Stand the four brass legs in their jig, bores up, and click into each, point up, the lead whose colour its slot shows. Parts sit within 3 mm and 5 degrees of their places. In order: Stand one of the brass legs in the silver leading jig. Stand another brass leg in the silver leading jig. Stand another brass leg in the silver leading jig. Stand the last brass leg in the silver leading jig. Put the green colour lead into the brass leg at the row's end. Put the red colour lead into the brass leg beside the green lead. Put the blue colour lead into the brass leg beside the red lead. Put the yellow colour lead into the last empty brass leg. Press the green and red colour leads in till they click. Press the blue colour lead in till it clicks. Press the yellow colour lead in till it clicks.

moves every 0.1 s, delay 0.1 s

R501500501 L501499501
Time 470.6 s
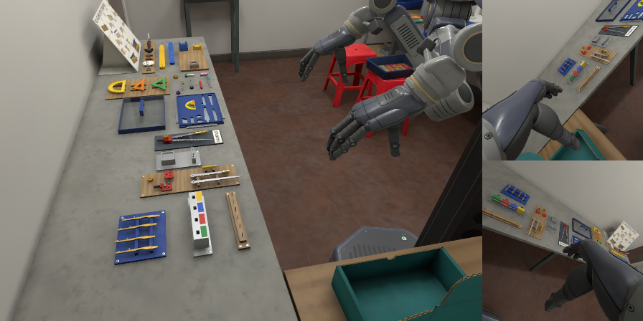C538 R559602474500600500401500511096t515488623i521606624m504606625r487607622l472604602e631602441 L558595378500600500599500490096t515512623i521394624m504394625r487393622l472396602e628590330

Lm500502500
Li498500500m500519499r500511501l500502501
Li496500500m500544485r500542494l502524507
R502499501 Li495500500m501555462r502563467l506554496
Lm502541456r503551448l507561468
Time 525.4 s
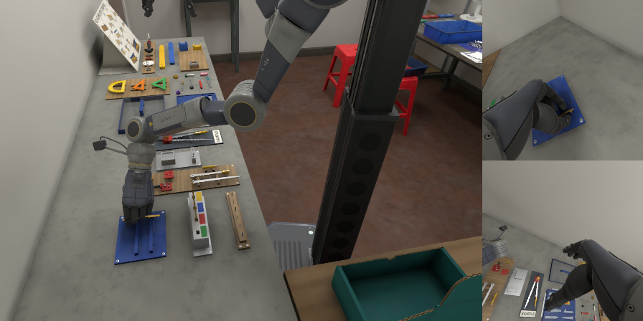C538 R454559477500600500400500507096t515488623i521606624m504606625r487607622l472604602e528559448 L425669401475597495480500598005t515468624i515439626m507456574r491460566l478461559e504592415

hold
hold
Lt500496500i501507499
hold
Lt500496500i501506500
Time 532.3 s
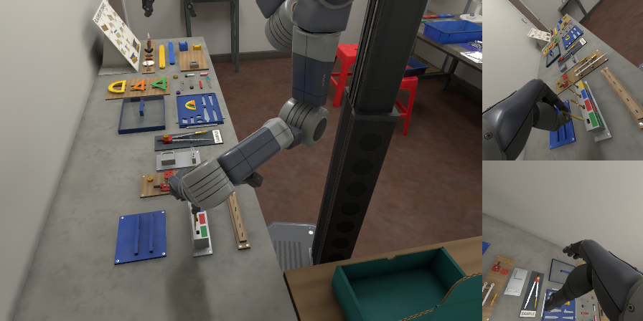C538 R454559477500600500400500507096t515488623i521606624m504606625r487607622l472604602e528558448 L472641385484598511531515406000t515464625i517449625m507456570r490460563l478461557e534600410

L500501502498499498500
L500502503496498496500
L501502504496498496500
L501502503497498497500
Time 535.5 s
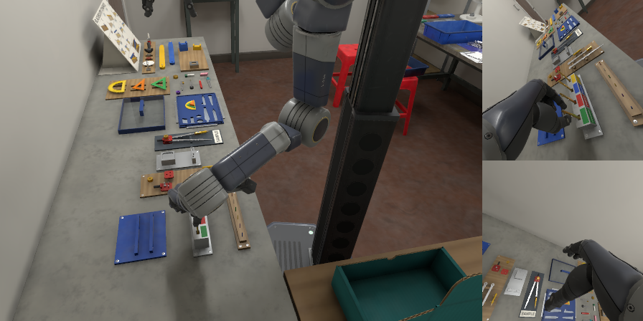C538 R454559477500600500400500507096t515488623i521606624m504606625r487607622l472604602e528558448 L471651386490599505535508407005t515468625i516439626m507456574r490460566l479461559e535600410

L490482497
L491478497
L495480499
L498485500
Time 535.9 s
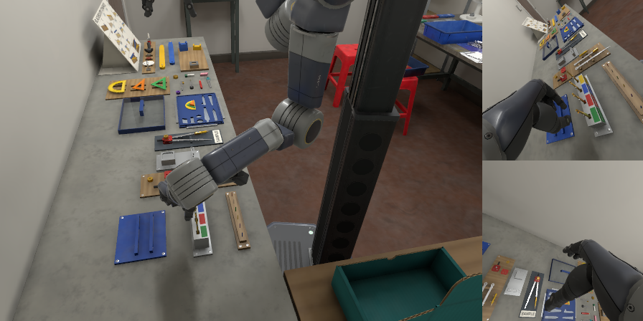C538 R454559477500600500400500507096t515488623i521606624m504606625r487607622l472604602e528558448 L467643384490599505535508407005t515468625i516439626m507456574r490460566l479461559e531599409

L500491501
hold
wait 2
Lt500501500i499498501
Lt500510501i499487502
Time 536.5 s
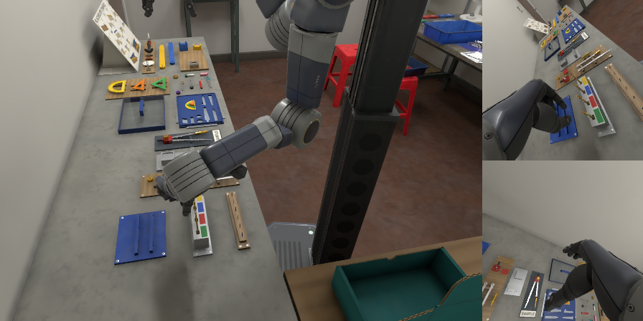C538 R454559477500600500400500507096t515488623i521606624m504606625r487607622l472604602e528558448 L467640384490599505535508407005t515468625i516439626m507456574r490460566l479461559e530599408

Lt500526502i499471502
Lt500537499i499463498
Lt501534497i501469496
Lt500521496
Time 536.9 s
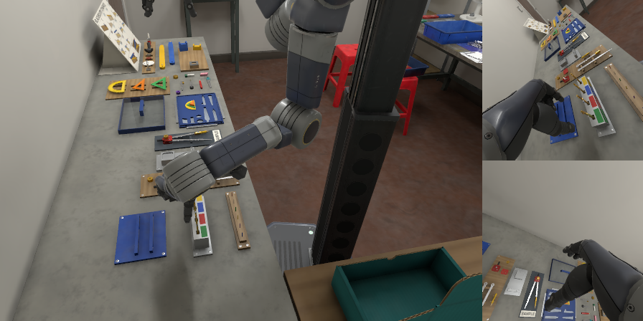C538 R454559477500600500400500507096t515488623i521606624m504606625r487607622l472604602e528558448 L467640384490599505535508407043t515491627i514411628m507456574r490460566l479461559e530599408

Li501494498
Lt500503499
hold
hold
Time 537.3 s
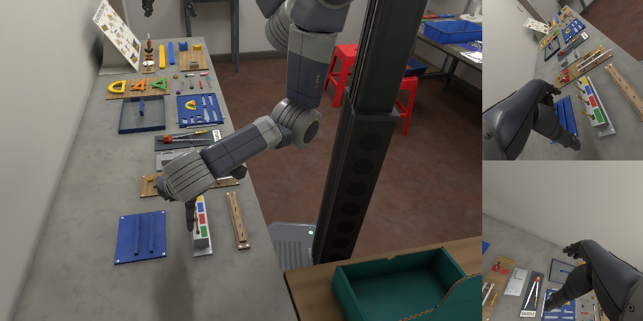C538 R454559477500600500400500507096t515488623i521606624m504606625r487607622l472604602e528558448 L467640384490599505535508407070t515512623i515398625m507456574r490460566l479461559e530599408

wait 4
L502499502497497499500t500489502i500506501
L505498504495494499500t500484501i500512501
L509497507491490499500t500485499
L511497509488486498500t500490494i500505498
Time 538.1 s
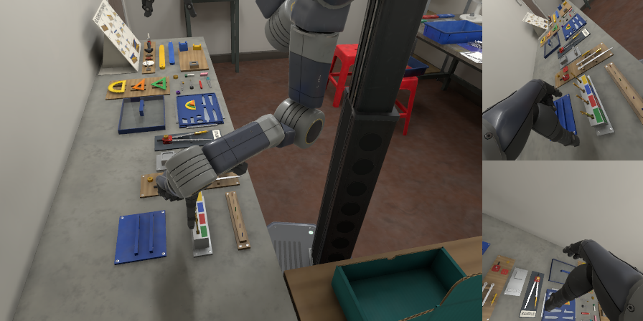C538 R454559477500600500400500507096t515488623i521606624m504606625r487607622l472604602e528558448 L468640385491600501539504408057t515503625i515405627m507456574r490460566l479461559e533599409

L513496511486483497500t500489487i499506490
L513496511485482497500t501490485i500510484
L512497510484481498500t501489488i501510484
L512497510484481498500t501488494i501509491
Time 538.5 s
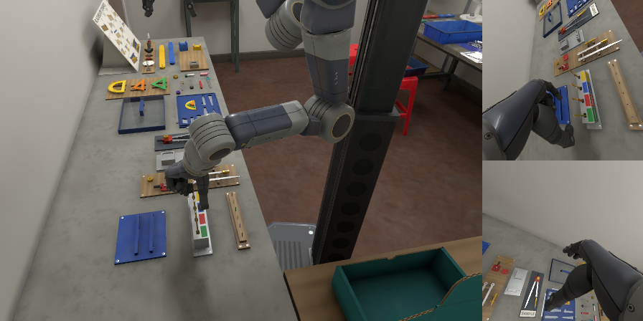C538 R454559477500600500400500507096t515488623i521606624m504606625r487607622l472604602e528558448 L473639388498598479559485421035t516487613i515418617m507456574r490460566l479461559e550598413

L512497511485482498500t501490498i502510497
L512497511485482498500t501488499i501510499
L512497510484482497500t501493499i502512499
L512497510484481497500i500505500
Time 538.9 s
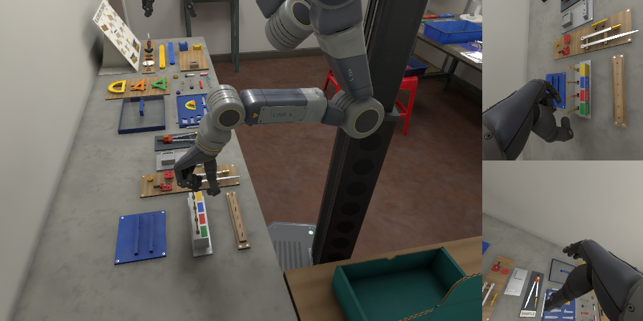C538 R454559477500600500400500507096t515488623i521606624m504606625r487607622l472604602e528558448 L478637391510590458577466446016t517474607i517430608m507456574r490460566l479461559e565594412

L512497509485481498500t500498500i500505500
L512498509485481498500t499506500i500501500
L512498509484481497500t500502499i501505498m500500497r500500498l500500498
L511497508484482498500t500498500i500502500m499500500r500500501l500500501
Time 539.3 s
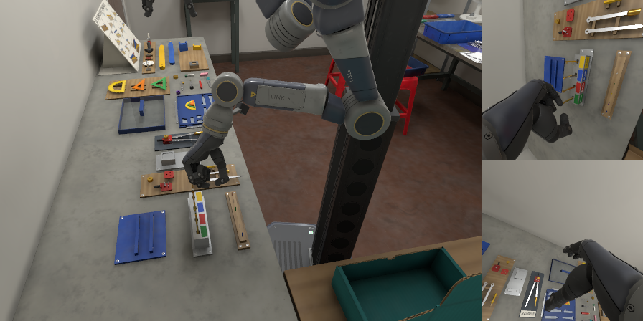C538 R454559477500600500400500507096t515488623i521606624m504606625r487607622l472604602e528558448 L483636395527578444586454478008t517470606i518437608m507456574r490460566l479461559e566593409

L511499508484484499500t500497500r500500501l500500501
L511504509485488501500t500496501m500500502
L511511511486496506500t500499499i500502499m501500500r500500499
L511518512487503510500t500498500i500499500m500500501r500500499
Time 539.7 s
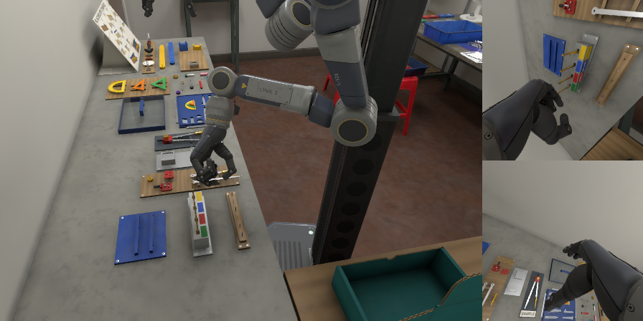C538 R454559477500600500400500507096t515488623i521606624m504606625r487607622l472604602e528558448 L488636398542564436587452510006t517469606i518439608m506457574r490460566l479461560e561595406

L511523513487508512500i500499500r500499500
L510526513487511514500r500500501
L509527513488513514500
L509527513488513514500
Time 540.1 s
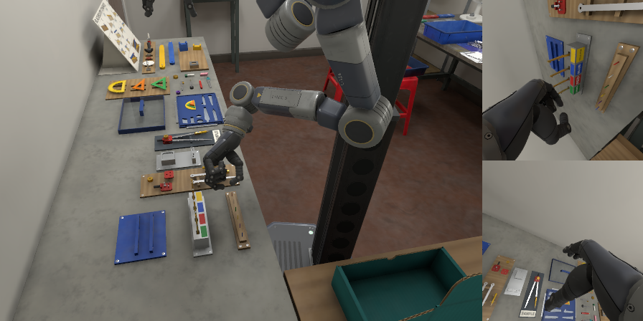C538 R454559477500600500400500507096t515488623i521606624m504606625r487607622l472604602e528558448 L492645403525555420595470509005t517467606i518438608m506457575r490459566l479461560e566593401

L510528513488513514500
L510528512488512514500
L508527510490510512500
L506525506492509510500
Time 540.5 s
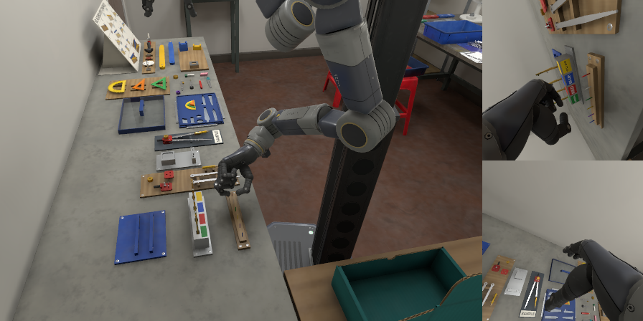C538 R454559477500600500400500507096t515488623i521606624m504606625r487607622l472604602e528558448 L495656408498541409599491493004t517467606i518438608m506457575r490460566l479461560e563594398

L504522501495505506500
L502520498498502502500
L501514497
L501508498
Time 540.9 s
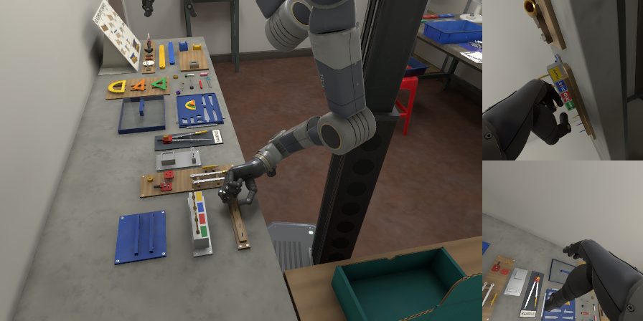C538 R454559477500600500400500507096t515488623i521606624m504606625r487607622l472604602e528558448 L495666409486532406599500485004t517467606i518438608m506457575r490460566l479461560e555597400

L501504499
hold
hold
hold
Lt500496500i500505500
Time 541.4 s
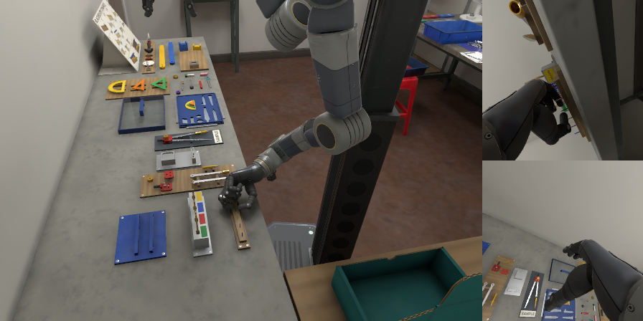C538 R454559477500600500400500507096t515488623i521606624m504606625r487607622l472604602e528558448 L495669408486532406599500485004t517467606i518438608m506457575r490460566l479461560e553597400

hold
Lt500496500i500505500
Li501505500
Li501505500
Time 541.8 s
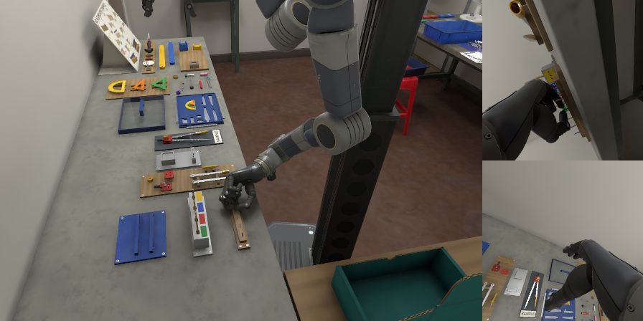C538 R454559477500600500400500507096t515488623i521606624m504606625r487607622l472604602e528558448 L495669408486533407599500485000t517463606i518443608m506457575r490460566l479461560e553597400

Lt500503500i501505500
Lt500501499i500502499m500500499r500500499l500500499
Lt500497498i500504498m500500497r500500497l500500497
L501499501l501500497
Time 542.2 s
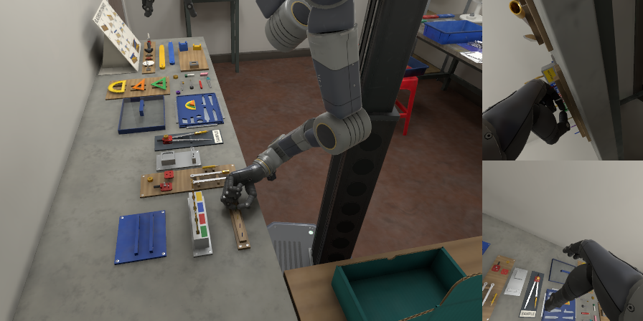C538 R454559477500600500400500507096t515488623i521606624m504606625r487607622l472604602e528558448 L495669408486533407599500485000t517464606i519448608m506457574r490460566l478461559e553597400

L501498501t501496499m500500497r500500497
L501496501t501497499m500500497r500500497l501499498
L502494500i501503498m500500497r500500497l500500498
L502492500t500497499m500500497r500500497l500500498
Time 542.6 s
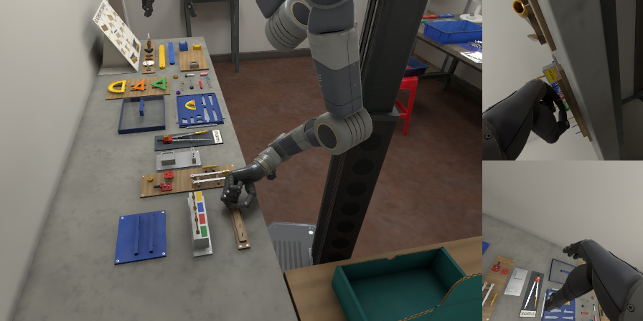C538 R454559477500600500400500507096t515488623i521606624m504606625r487607622l472604602e528558448 L495668408486533407599500485000t518461605i519449607m506457570r490460562l479460556e554597400

L501490501m500500497r500500497l500500498
L500486499499502501500m500500497r500499498l500499498
L498480497498504501500m500500497r500499498l500499498e521493493
L495475490497506501500e526489489
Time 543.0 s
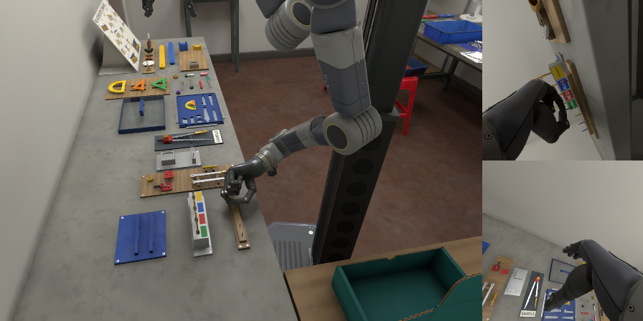C538 R454559477500600500400500507096t515488623i521606624m504606625r487607622l472604602e528558448 L495662408484532407599500483000t518461606i520449607m506457566r490460559l479460553e558596398

L488471480496509502500
L483469472495511502500m500499499r499499499
L480469468494511502500
L478472468494512502500
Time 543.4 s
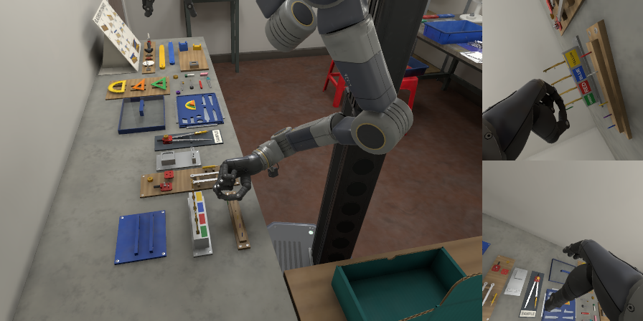C538 R454559477500600500400500507096t515488623i521606624m504606625r487607622l472604602e528558448 L489649398471526408595500470000t518461606i520449607m506456564r490459558l478459552e570590392

L477477471495511502500
L476485477496509502500
L476494484496508502500
L480499490497506501500
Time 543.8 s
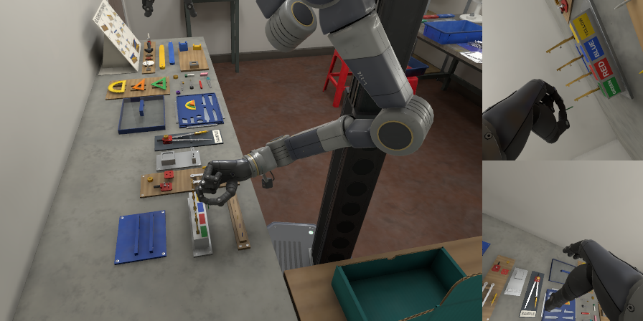C538 R454559477500600500400500507096t515488623i521606624m504606625r487607622l472604602e528558448 L477641386457519412590500456000t518461606i520449607m506456564r490459557l478459552e575584383

L486501495499503501500
L493501498
L498500500500501500500
hold
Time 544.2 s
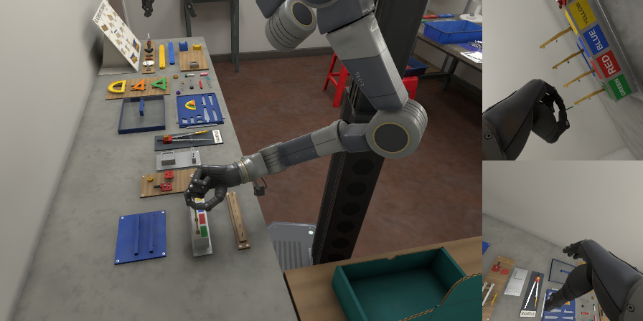C538 R454559477500600500400500507096t515488623i521606624m504606625r487607622l472604602e528558448 L471641384453517413588500453000t518461606i520449607m506456564r490459557l478459552e572585382

hold
L502501502500500502500
L501502503
L500501503500500502500
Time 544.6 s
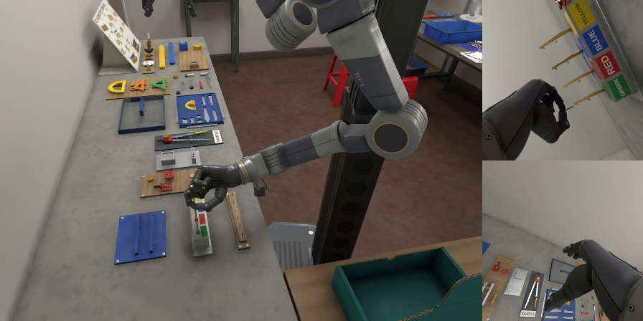C538 R454559477500600500400500507096t515488623i521606624m504606625r487607622l472604602e528558448 L472642384452516414588501452000t518461606i520449607m506456564r490459557l478459552e572585382

L501500502
L501501502
L501502502
L501502501
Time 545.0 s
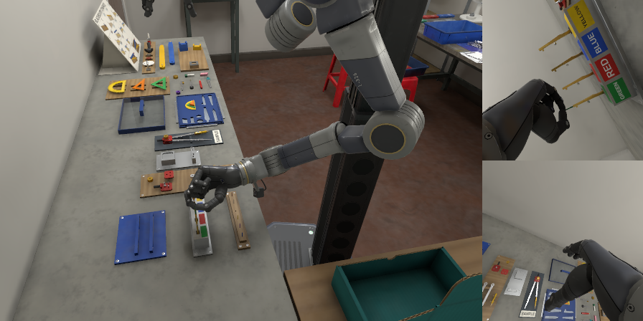C538 R454559477500600500400500507096t515488623i521606624m504606625r487607622l472604602e528558448 L471642384452516414588502452000t518461606i520449607m506456564r490459557l478459552e571586382

hold
L501500501
L501500501
hold
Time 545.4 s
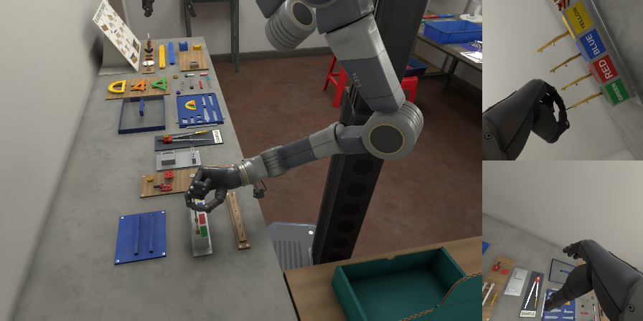C538 R454559477500600500400500507096t515488623i521606624m504606625r487607622l472604602e528558448 L471643384452516414588502452000t518461606i520449607m506456564r490459557l478459552e571586382

hold
L501501501
L501503501
L501503501
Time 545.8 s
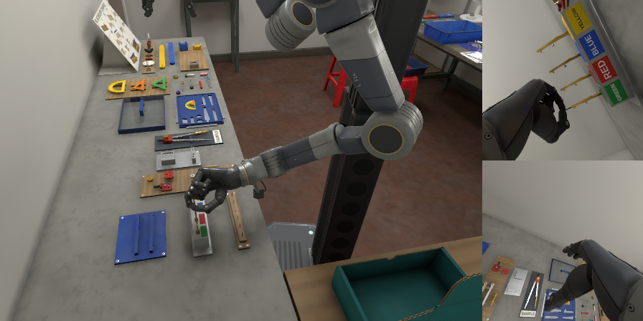C538 R454559477500600500400500507096t515488623i521606624m504606625r487607622l472604602e528558448 L471644384452516414588502452000t518461606i520449607m506456564r490459557l478459552e571586382

L501503500
hold
L501500501
hold
hold
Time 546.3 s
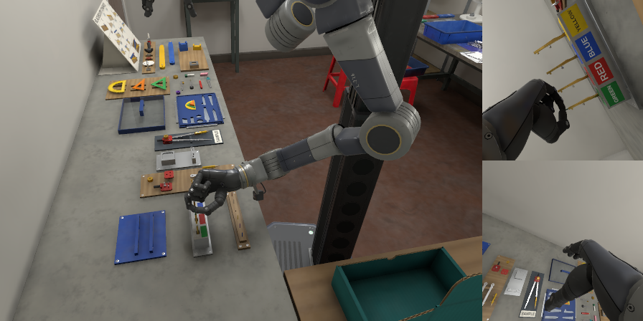C538 R454559477500600500400500507096t515488623i521606624m504606625r487607622l472604602e528558448 L471645384452516414588502452000t518461606i520449607m506456564r490459557l478459552e570587383

Li500502499r500499500
Lt500499500i500501500r500499500
Lt500501500i500499500r500501500
Lt500503500i500498500r500501500
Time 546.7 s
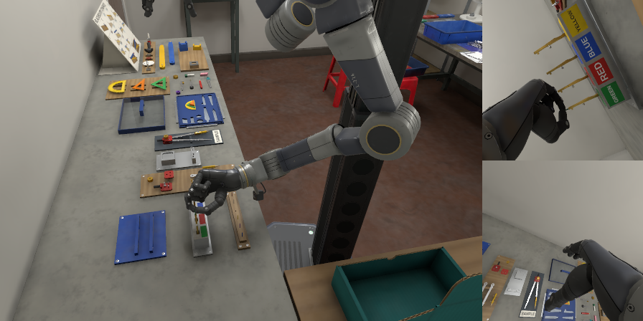C538 R454559477500600500400500507096t515488623i521606624m504606625r487607622l472604602e528558448 L471645384452516414588502452000t518461606i520449608m506456564r490458558l478459552e570587383

Lt500504500i500496500
Lt500507501i499491500m500501503r500500502l500500502
Lt500504500m500500506l500500503
Lt500502500i499494500m500500506r500501506l500501503
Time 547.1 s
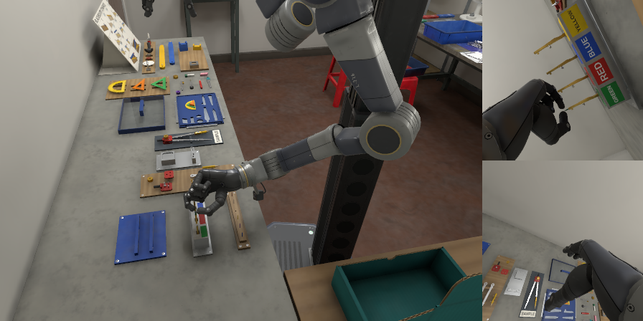C538 R454559477500600500400500507096t515488623i521606624m504606625r487607622l472604602e528558448 L471645384452516414588502452002t517467606i519442607m506456566r490459559l478459553e570587383

L502499501m500500506
L503498503i499499500m500500504r500500504l500500502
L504497505m500500503r500500502l501500502
L507496510r500500502
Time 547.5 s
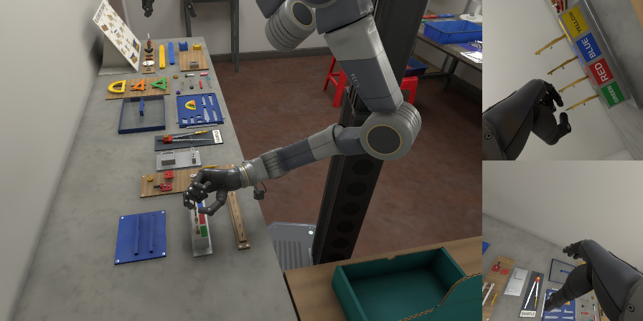C538 R454559477500600500400500507096t515488623i521606624m504606625r487607622l472604602e528558448 L472645385452516414588502452004t517467606i518438607m506456573r490460564l478460556e570587383

L512496515501499499500m500500501l500500502
L520499522502499498500r500500501l500500501
L526503527503498498500l500500501
L526508532503497498500
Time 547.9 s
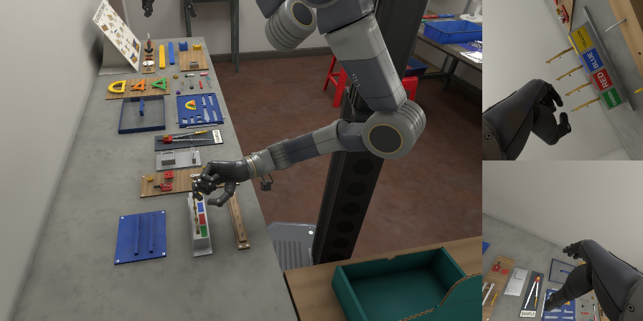C538 R454559477500600500400500507096t515488623i521606624m504606625r487607622l472604602e528558448 L478644392454519413588501453004t517467606i518438607m506456574r490460566l478460558e571586383

L523514536504497498500
L520520540504497497500l501501501
L517524542505497497500
L514525542505498497500
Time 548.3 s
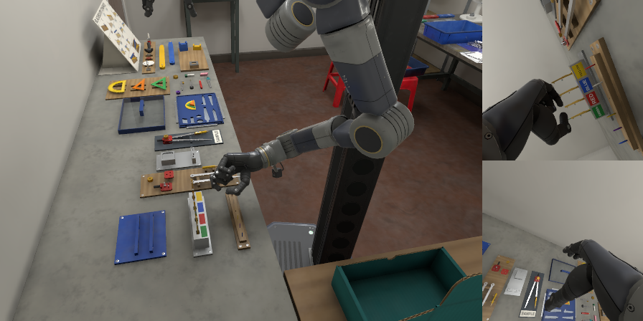C538 R454559477500600500400500507096t515488623i521606624m504606625r487607622l472604602e528558448 L488652408458526413590501457004t517467606i518438607m506456574r490460566l479461559e568590388

L512524539504498497500
L509523529503498498500
L506521517502498498500
L502518506
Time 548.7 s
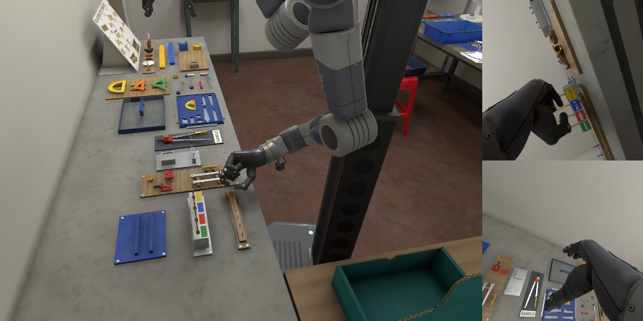C538 R454559477500600500400500507096t515488623i521606624m504606625r487607622l472604602e528558448 L492662423461531413591500459004t517467606i518438607m506456574r490460566l479461560e555596397

L500515500
L500510498
L500506499
L501503500
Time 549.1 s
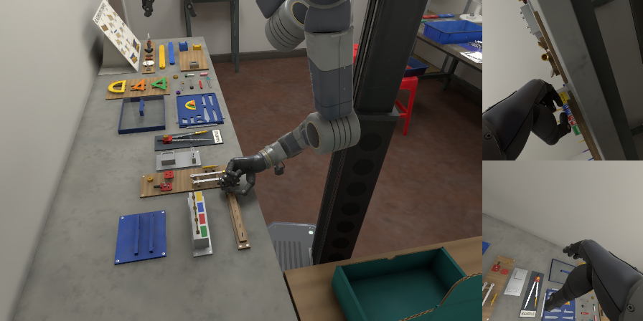C538 R454559477500600500400500507096t515488623i521606624m504606625r487607622l472604602e528558448 L492668423462532413592500460004t517467606i518438607m506456574r490460566l479461560e548598400

hold
hold
Lt500496500i500504500
hold
Li501505500
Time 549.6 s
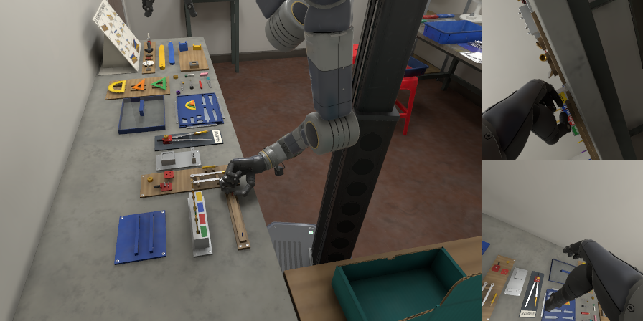C538 R454559477500600500400500507096t515488623i521606624m504606625r487607622l472604602e528558448 L492669423462532413592500460002t517465606i518440608m506456574r490460566l479461560e548598400

Li501505500
Lt500499500i501505500
Lt500503500i500505500
Lt500501500i500501500
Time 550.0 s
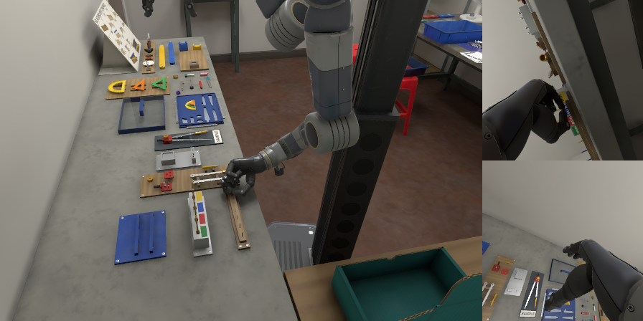C538 R454559477500600500400500507096t515488623i521606624m504606625r487607622l472604602e528558448 L492669423462532413592500460000t517463606i519446608m506456574r490460566l479461560e548598400

Lt500498499i500502498m500500498r500500498l500500498
Lt500496501i500502500m500500501r500499500l501500500
L501498500t500496501m500500501r500500501l500500501
L501496501t500496501r500500501l500500501
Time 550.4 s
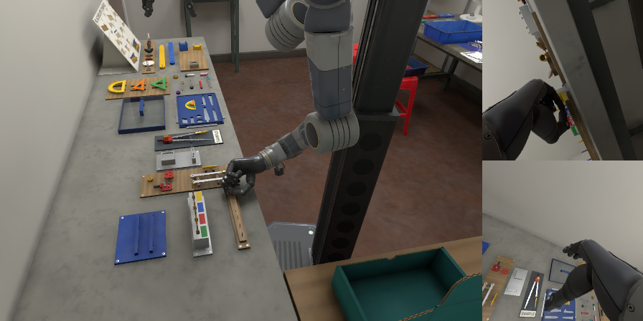C538 R454559477500600500400500507096t515488623i521606624m504606625r487607622l472604602e528558448 L492669423462532413592500460000t517462606i519448607m506457574r490460565l479461559e548598400

L501494501t500496500i500499500
L501492500t500499498i500502498m500500499r500500499
L502490500t500498498i501505497m500500497r500500497l501500497
L500485499499501501500t500500499i501504498
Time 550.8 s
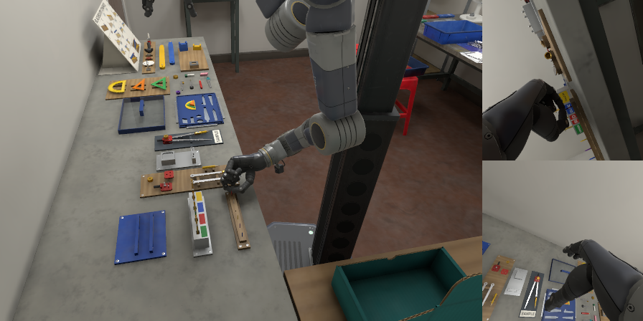C538 R454559477500600500400500507096t515488623i521606624m504606625r487607622l472604602e528558448 L492666423462532413592499460000t517459606i519448608m506456574r490460566l479461559e550598399

L498478495498502502500m500500497r500500497
L493474486497502502500m500500497r500500497l500499498e529490488
L488471476496502502500m500500497r500499498
L484470468496502502500r500499498
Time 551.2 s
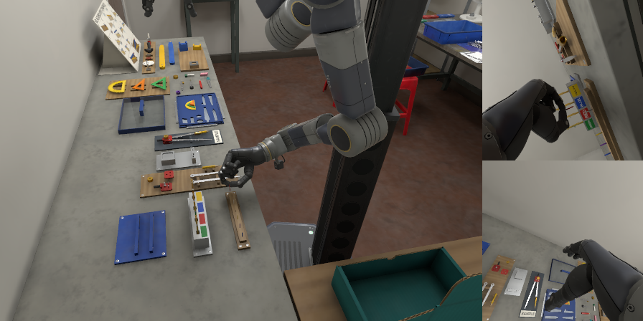C538 R454559477500600500400500507096t515488623i521606624m504606625r487607622l472604602e528558448 L490656418460529413591500458000t517460606i519449608m507456570r490460562l479460556e559595395

L481469463495503503500t500498499l500500499
L479472463495503503500i500503498m500500498r500499498
L478477468495503503500t501497498i501504498l500499498
L477485475496503503500m500499498r500499498
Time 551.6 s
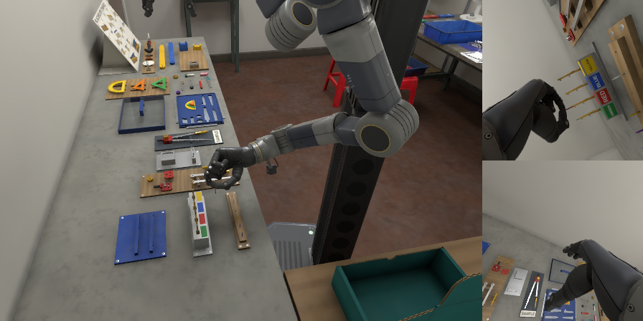C538 R454559477500600500400500507096t515488623i521606624m504606625r487607622l472604602e528558448 L481643403456522413589500455000t517460606i519449608m507456567r490459560l479460555e570588388

L476494482497502502500i501504498m500499498l500499498
L479500489497501501500i500503498r500499498
L486501495498501501500t500498499i499502499m500501500r499500500
L493501498m500501501l501501501
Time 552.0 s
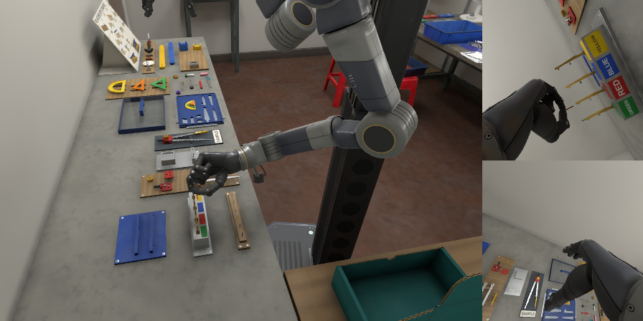C538 R454559477500600500400500507096t515488623i521606624m504606625r487607622l472604602e528558448 L471641395453517413588500452000t518461606i520449608m507455565r490458558l478459553e570588386

Lm500501502r500501502l501501502
hold
hold
hold
